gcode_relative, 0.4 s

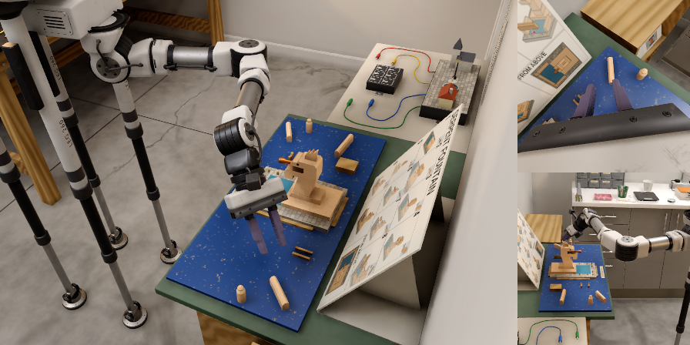R 791 -368 94, 47 -47 -75, -70 -71 0, 31. Base. Camera 990 -937 807, -27 70 -66, 95 32 -5

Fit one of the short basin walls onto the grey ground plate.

G91 G1 X13.2 Y-33.8 Z-29.6 A-0.2 B-0.4 C-5.1 S31.2
